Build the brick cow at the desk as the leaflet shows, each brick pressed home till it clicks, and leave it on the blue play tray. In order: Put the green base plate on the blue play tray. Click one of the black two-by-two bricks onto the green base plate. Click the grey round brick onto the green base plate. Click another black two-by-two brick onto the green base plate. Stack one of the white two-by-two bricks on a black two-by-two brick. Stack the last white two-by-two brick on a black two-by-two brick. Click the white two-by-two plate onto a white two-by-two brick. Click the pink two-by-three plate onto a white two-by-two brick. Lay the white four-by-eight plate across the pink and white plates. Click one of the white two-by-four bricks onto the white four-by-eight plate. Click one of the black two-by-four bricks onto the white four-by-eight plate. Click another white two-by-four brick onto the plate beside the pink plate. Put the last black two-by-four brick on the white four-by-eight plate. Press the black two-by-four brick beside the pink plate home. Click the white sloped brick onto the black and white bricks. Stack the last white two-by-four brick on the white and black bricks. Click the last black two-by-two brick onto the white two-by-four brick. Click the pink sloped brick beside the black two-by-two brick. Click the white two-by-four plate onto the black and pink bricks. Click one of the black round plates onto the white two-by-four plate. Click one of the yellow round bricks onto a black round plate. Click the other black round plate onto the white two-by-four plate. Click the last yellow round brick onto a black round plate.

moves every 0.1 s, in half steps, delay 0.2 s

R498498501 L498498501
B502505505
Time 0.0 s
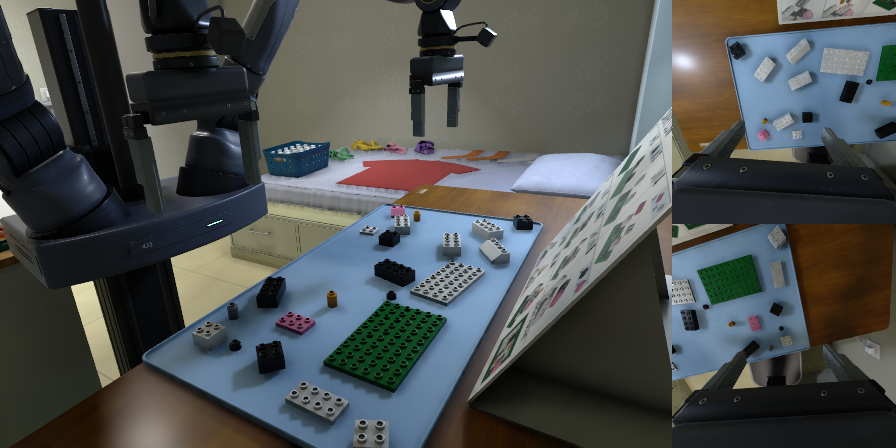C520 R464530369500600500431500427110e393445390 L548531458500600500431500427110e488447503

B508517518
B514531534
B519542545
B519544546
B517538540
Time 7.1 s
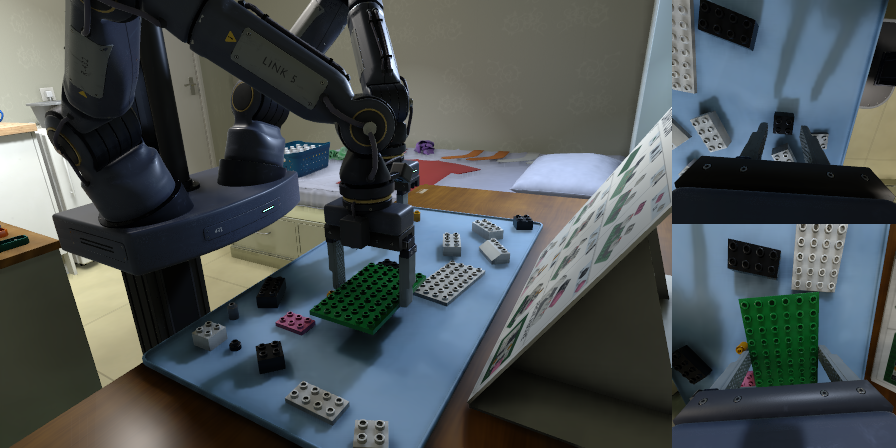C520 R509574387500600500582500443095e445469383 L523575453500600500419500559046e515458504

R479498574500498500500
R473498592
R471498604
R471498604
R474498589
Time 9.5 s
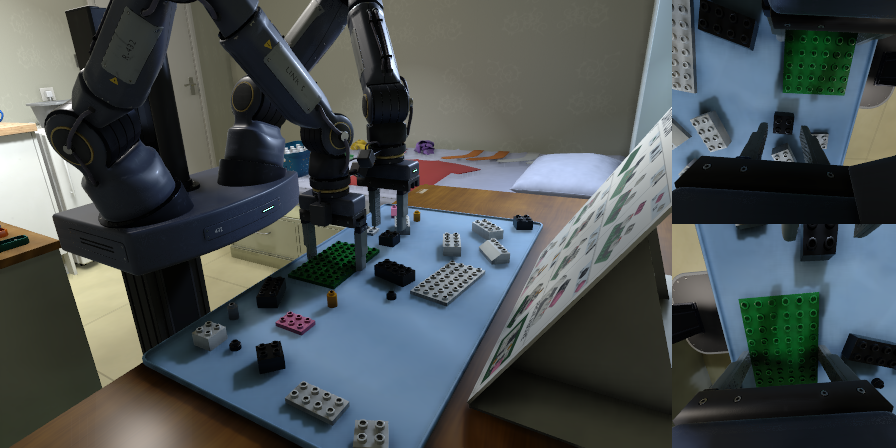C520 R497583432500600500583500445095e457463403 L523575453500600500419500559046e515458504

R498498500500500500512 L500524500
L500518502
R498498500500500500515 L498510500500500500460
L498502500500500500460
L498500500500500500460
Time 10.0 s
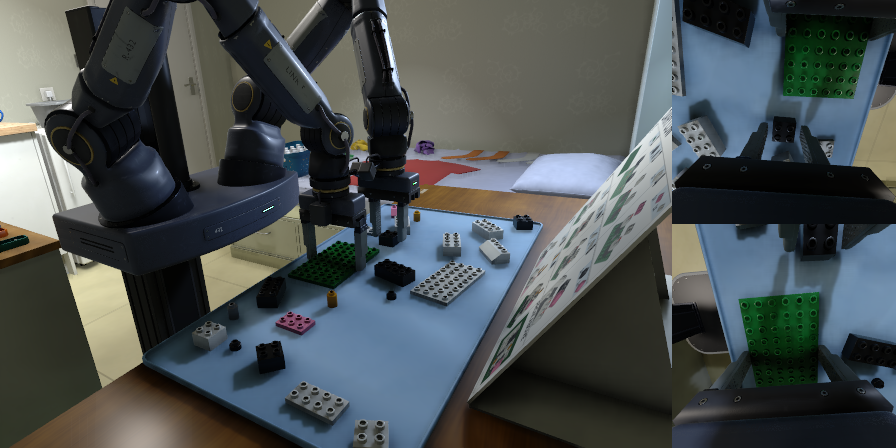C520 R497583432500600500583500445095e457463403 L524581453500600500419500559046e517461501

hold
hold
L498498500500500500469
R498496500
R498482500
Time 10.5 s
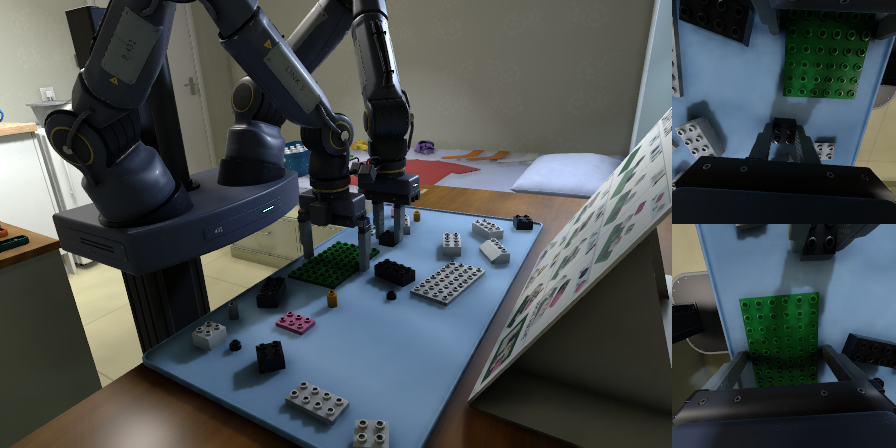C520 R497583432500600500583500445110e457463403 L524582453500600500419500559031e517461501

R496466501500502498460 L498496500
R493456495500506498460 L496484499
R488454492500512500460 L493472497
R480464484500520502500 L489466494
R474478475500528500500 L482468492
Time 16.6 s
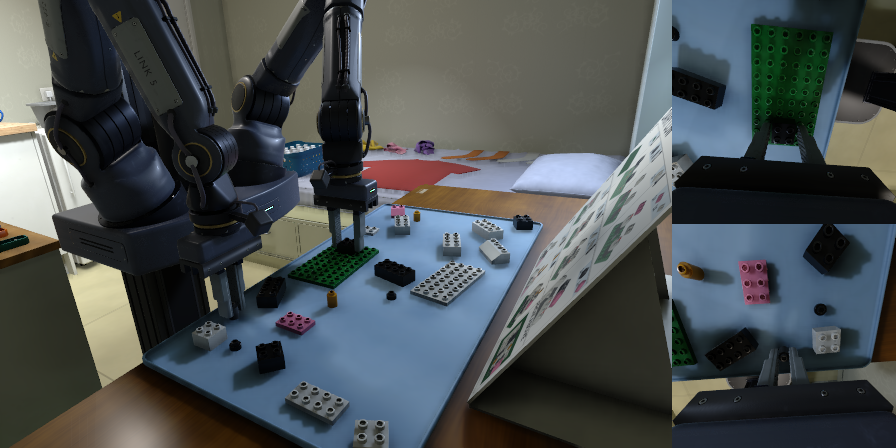C520 R458581393500600500444500417014e431449396 L503580442500600500417500555039e509458488

R507462513 L520464506500496500500
R512466518 L535472509500494500507
R519476522 L544486513500494500500
R528484533 L548494512500494498500
R541492548 L563500517500492498500
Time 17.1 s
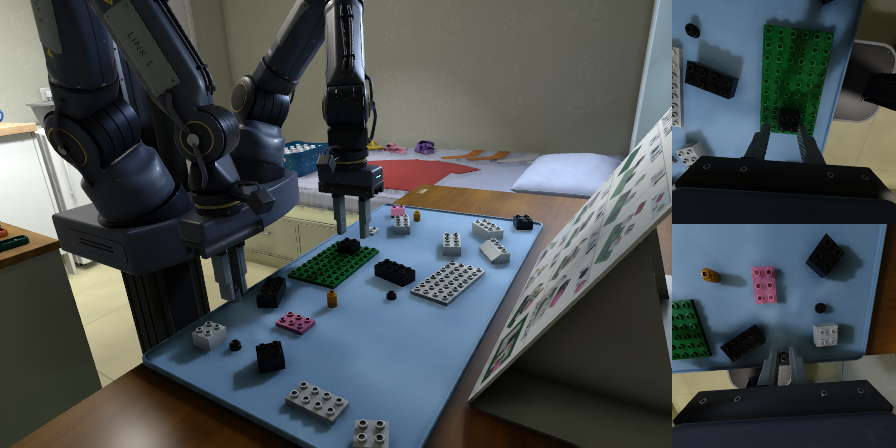C520 R460574395500600500444500417014e425445399 L506573443500600500415500553039e509455494

R555496564e543506521 L582500521500488500500
R566500578 L602502525500486500500
R571500585 L608502526500484500500
R572500587 L608502526500484500500
R572500587502498500500 L608500526500484500500
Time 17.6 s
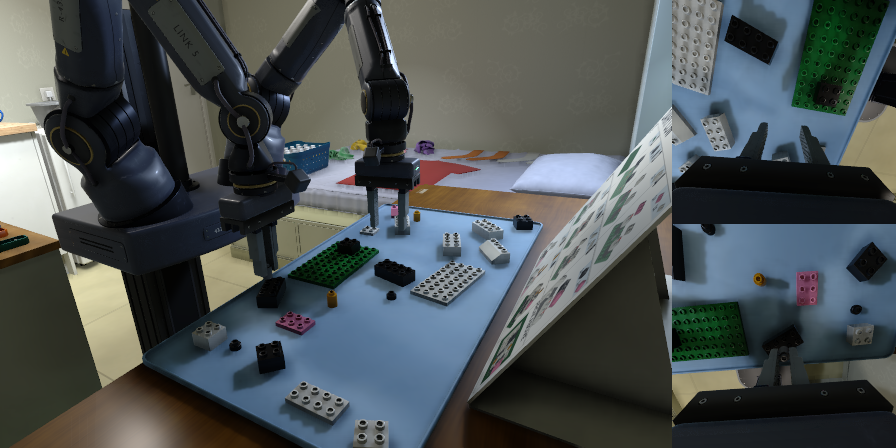C520 R472572408500600500444499417014e433445405 L525573447500600500411500546046e515458501

R569502581 L608500526500486498500
R560502571 L606502526500486498500
R547502557 L608502526500484498500e534544517
R533504540 L608500526500484500500
R519516522 L607500524500486498500
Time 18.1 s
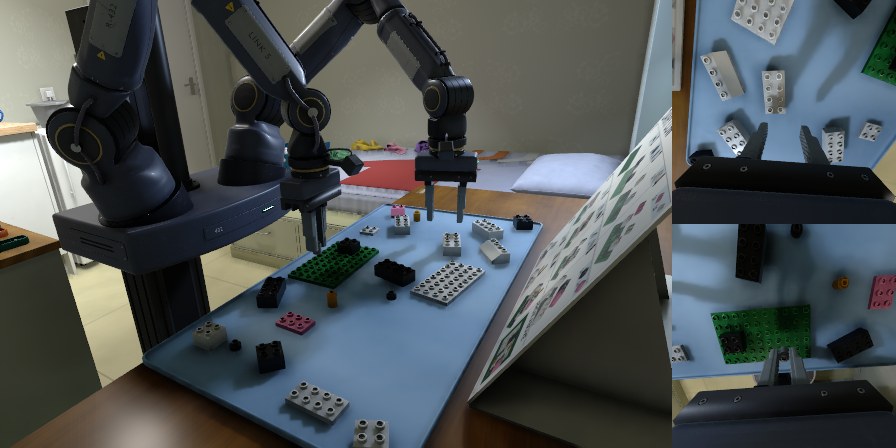C520 R490573429499600500445500416014e448449416 L554574454500600500406500533046e523465506

R508526510 L605500522500486498500
R501522504 L599502524500486498500
L593502523500486500500
L571500515500490498500
L550502512500492498500
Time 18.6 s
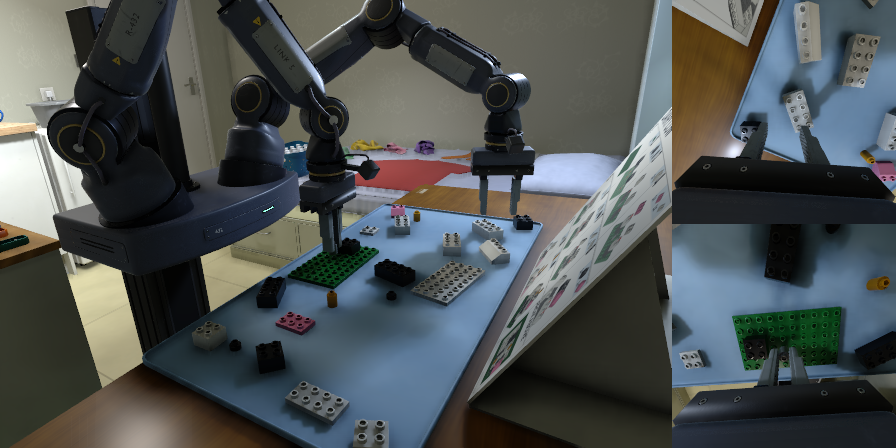C520 R496577435499600500445500416014e454453421 L580574460500600500402500521046e531479508

L524500505
hold
hold
hold
hold
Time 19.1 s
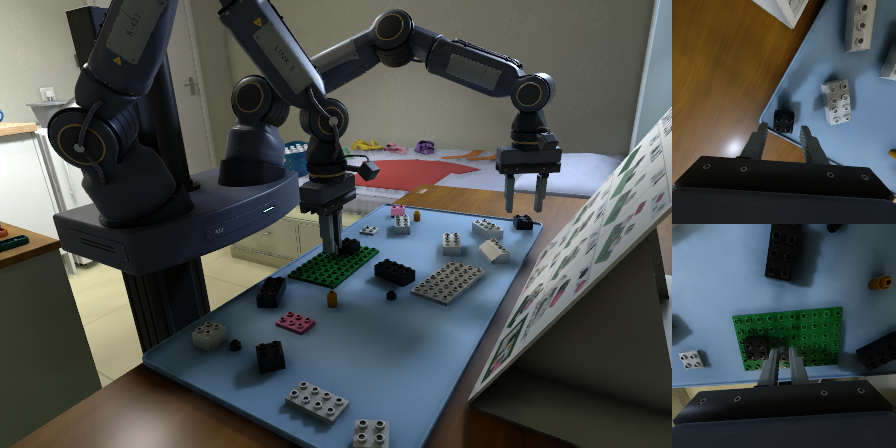C520 R496577435500600500445500416014e454453421 L594575463500600499401500514046e535487506

hold
R498500498
L498496498
hold
R498498498
L496498499
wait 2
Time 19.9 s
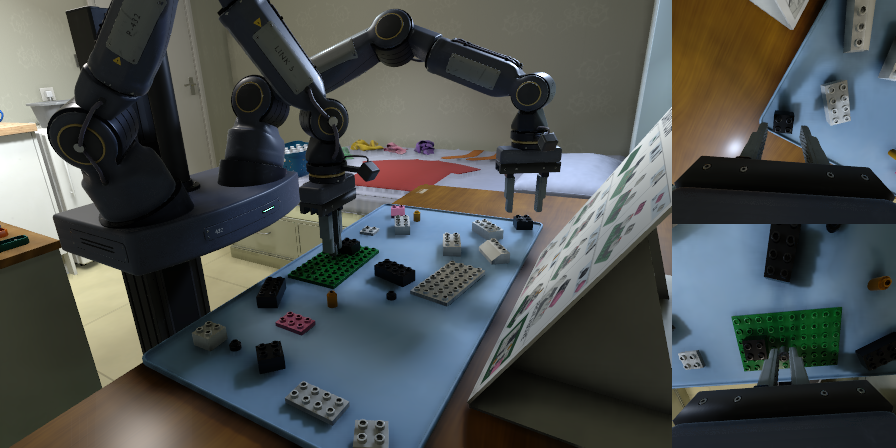C520 R495577435500600500445500416014e454453421 L594575463500600500401500514046e534487506

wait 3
R498504500
R498508500
R500508500
R502504500 L498500500
R498502500 L500510498500502500500
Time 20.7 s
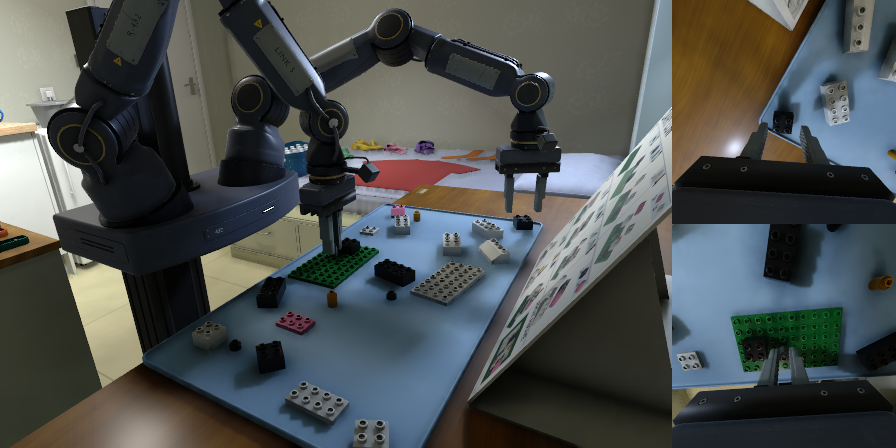C520 R495578435500600500445500416014e455454421 L594575463500600500401500514046e534487506

R494500501 L499520496
R495500503 L497524497
R498500502 L498522498
R500500498 L498518500
R497502497 L498510500
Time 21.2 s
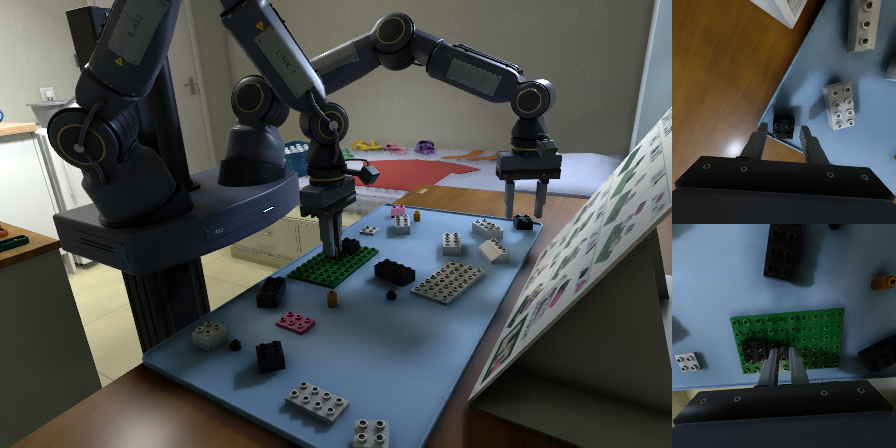C520 R496579435500600500445500416014e455454421 L594578462500600500401500515046e535489505

R497504497
R498508498
R498510498
R498510498
R498510498
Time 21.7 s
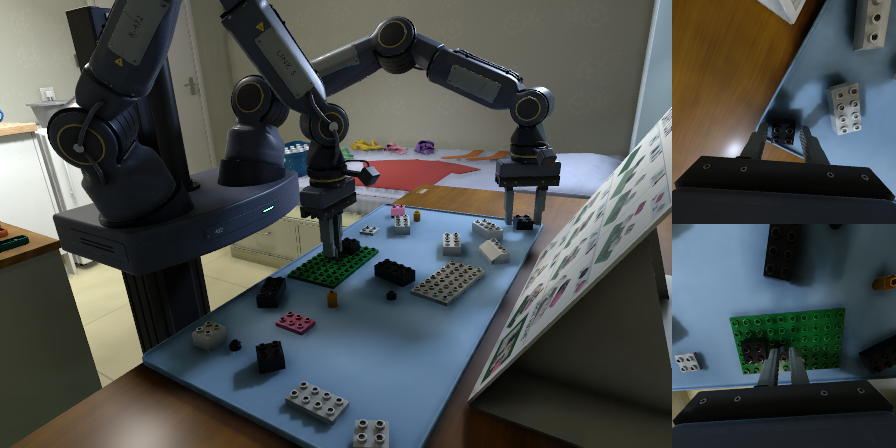C520 R496579435500600501445501416014e456455421 L594581462500600500401500515046e536491505

hold
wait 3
R498504498500500500510
R498500500500500500508 L498498500500500500460
L498496500500500500460
R498498500 L498496500500500500460
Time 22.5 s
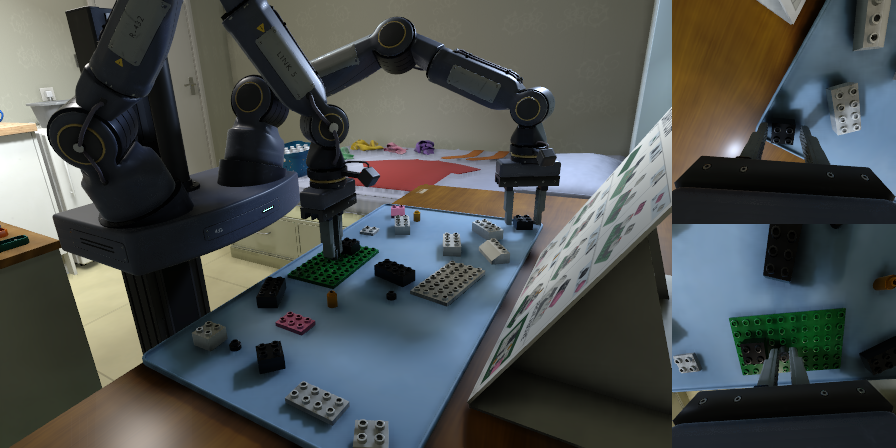C520 R496580435500600500445500416014e456455421 L594581462500600500401500515046e536491505

L498496500502500500460
L498498500502500500469
hold
R498496498 L496496499
R498482498 L493482497
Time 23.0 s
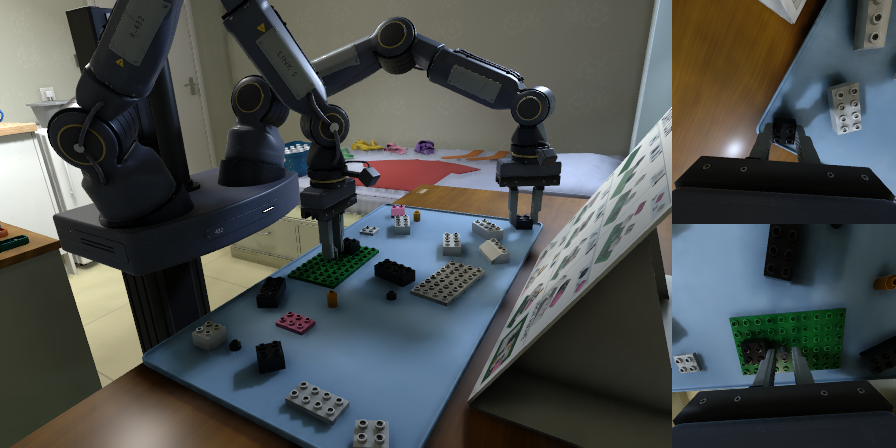C520 R496580435500600500445500416022e456455421 L594581463500600500401500515031e536491504

R497468497500500500523 L489466496500502498500
R499466484500498500500 L480462492
R499472467500496500500 L469468488500504500500
R501486457500494500500 L462476486500504502500
R502496453500494500500 L458480485500504500500
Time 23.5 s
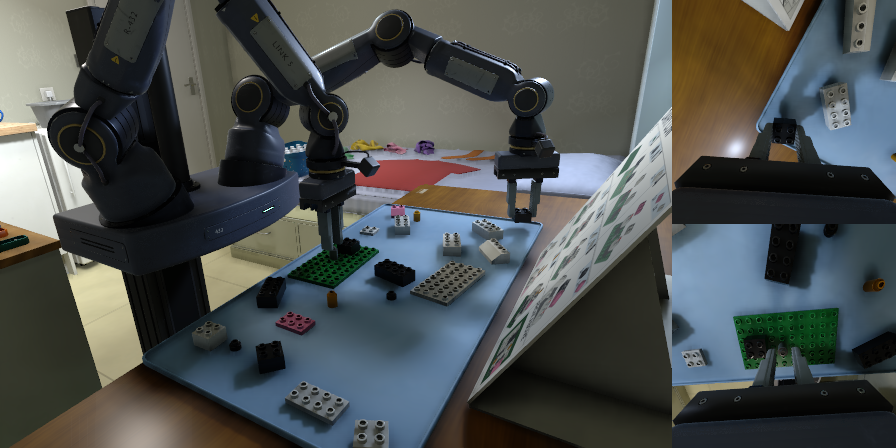C520 R496575434500600500446500416022e452452420 L592576462501600500401501516031e534486505

R504500434500492500500 L451486482500506500500
R505500411500488498500 L442490480500508500500
R507500398500486498500 L427496473500508500500
R507500390500486500500 L407496465500510500500
R507502388498486500500 L395496461500512502500
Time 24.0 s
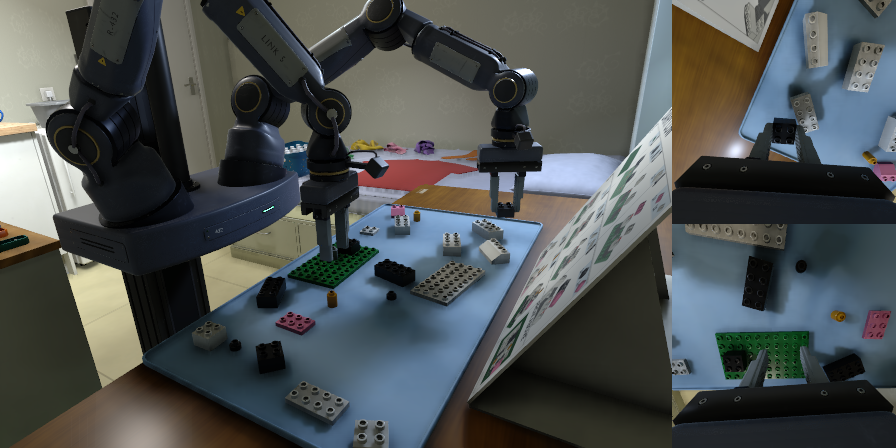C520 R497573419500600501452500412045e449453410 L581572457500600500402500521031e530477506

R506502386498486500500 L391496460500512502500
R506502386500486500500 L391496458500512500500
R508500386500486500500 L391496458498512500500
R509500388500486498500 L393496460498512500500
R509500390500486498500 L393496460500512502500
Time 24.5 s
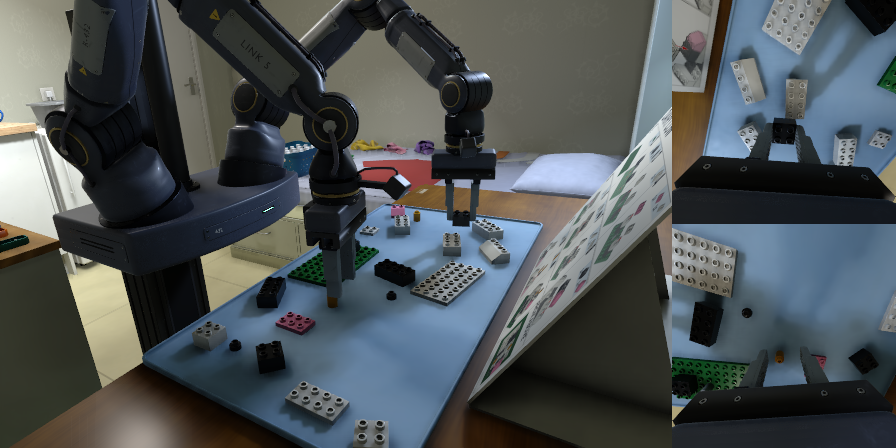C520 R499574389499600500463500407045e445459394 L555572447500600500405500531031e523467502

R507502388498486500500 L393496460500514502500
R507502390498486500500 L395496461500514500500
R509502388500486498500 L391496460500512500500e474488463
R507500388500486498500 L393496460500512500500
R508500396498486500500 L402498464500512500500
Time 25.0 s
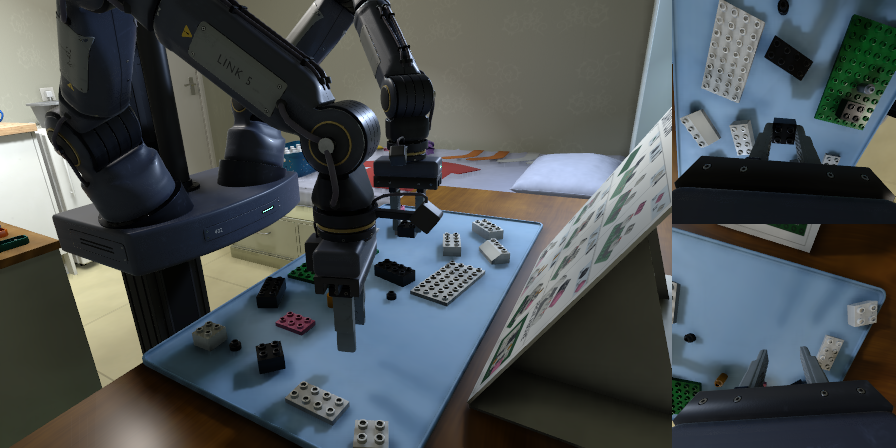C520 R501574360499600500476500403045e443468382 L528571437500600500409500542031e515461495

R507502408498488500500 L414498470500510500500
R506502425498490498500 L429498476500508502500
R503502448500494498500 L447500481498506502500
R503500475500496500500 L452502484498506500500
L449506482500506500500
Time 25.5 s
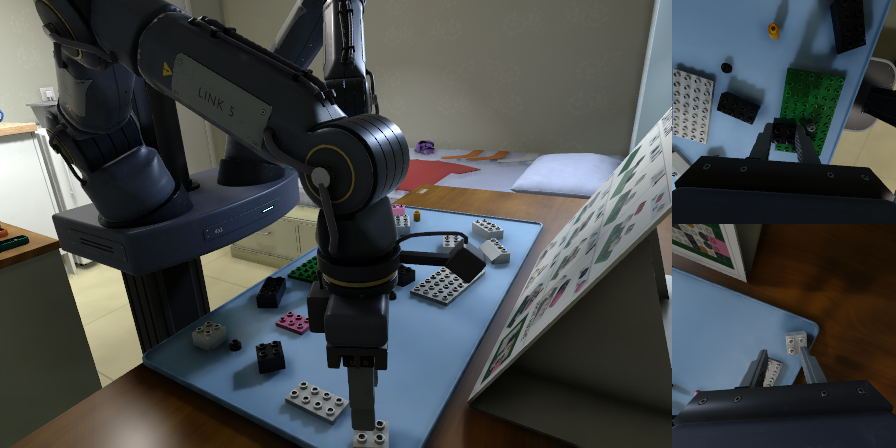C520 R503575334500600500487500401045e444482373 L504571428500600500413500550031e507458485

L454510485500504500500
L463516488500504500500
L474522491
L478528492500504500500
L487518497
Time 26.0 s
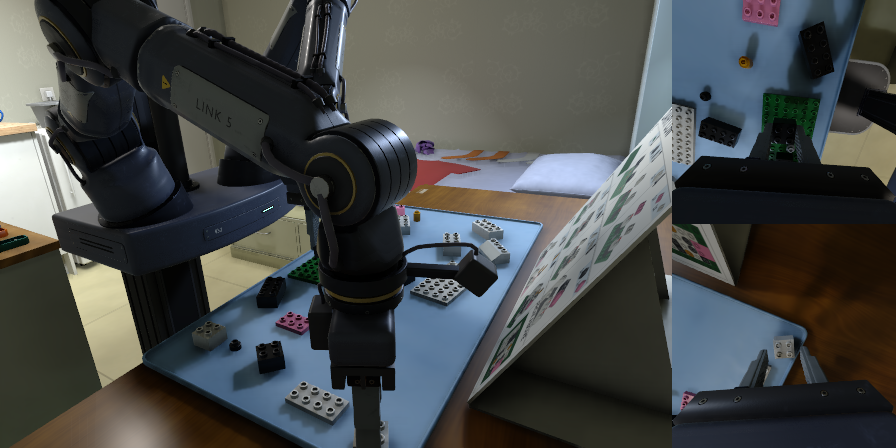C520 R504575331500600501488501401045e444485372 L492573423500600500416500554031e503459478

hold
hold
hold
hold
hold
R501496504 L501500506
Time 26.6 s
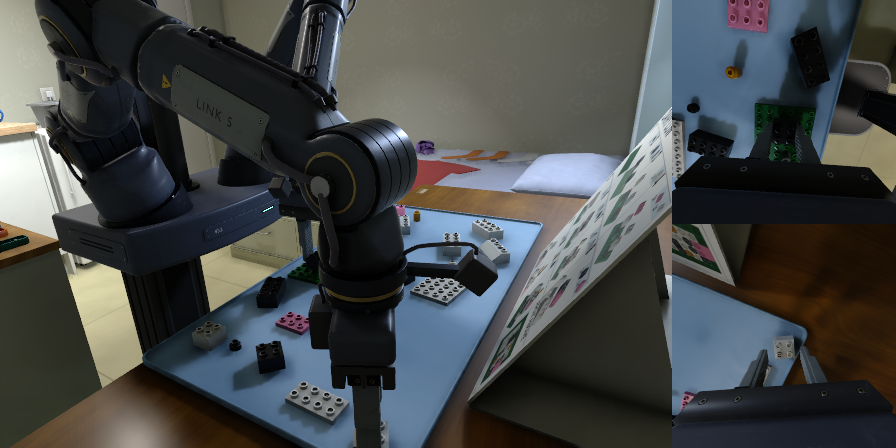C520 R504575331500600500488500401045e445485372 L489577422500600500417500555031e502461475

hold
hold
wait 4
L498504502
L498508502
L498508500
